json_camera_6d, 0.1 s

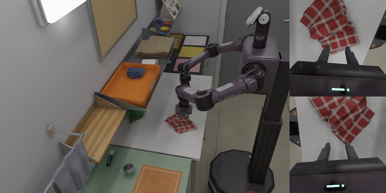R 302 57 1944, 4 92 40, -98 -3 17, 42. L 276 154 1816, 11 70 71, 98 3 -18, 42. Base. Camera 1324, -8 -80 -59
{"right": {"position": [0.302, 0.057, 1.944], "rotation": [-0.168, 0.397, -0.902, -0.985, -0.029, 0.171], "gripper": 0.042}, "left": {"position": [0.276, 0.154, 1.816], "rotation": [0.143, -0.713, 0.686, 0.984, 0.028, -0.176], "gripper": 0.042}, "base": [0.000, 0.000, 0.000]}

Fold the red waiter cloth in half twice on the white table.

{"right": {"position": [0.297, 0.054, 1.950], "rotation": [-0.032, 0.412, -0.911, -0.997, 0.053, 0.059], "gripper": 0.042}, "left": {"position": [0.294, 0.155, 1.816], "rotation": [0.005, -0.720, 0.694, 0.996, -0.058, -0.066], "gripper": 0.042}, "base": [0.000, 0.000, 0.000]}
